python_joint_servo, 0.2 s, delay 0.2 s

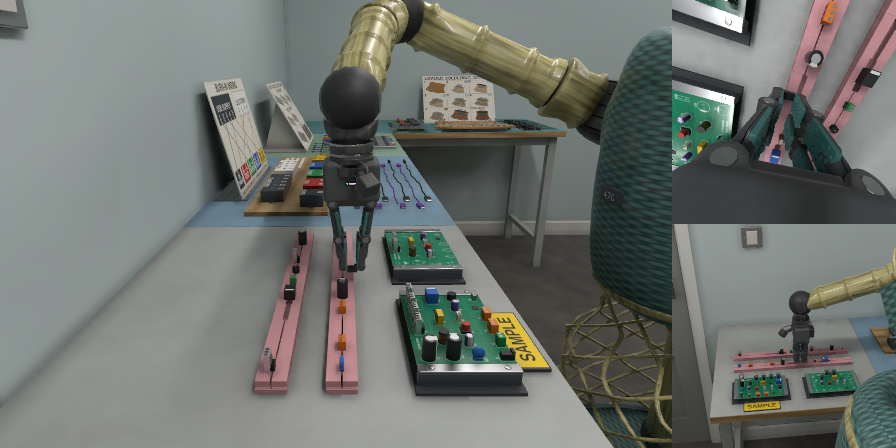R joints 116 15 66 101 113 70 -10, 674 112 53, 0 0 -100, 100 -7 0, 14. Torso joints 450. Camera 729 772 327, -5 -95 -32, -100 5 -1
arm.servo_j([2.033, 0.264, 1.153, 1.764, 1.980, 1.228, -0.173])
arm.gripper.move(0.014)
torso.move(0.450)

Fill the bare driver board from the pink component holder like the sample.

arm.servo_j([2.133, 0.341, 1.175, 2.039, 1.992, 1.190, 0.003])
arm.gripper.move(0.000)
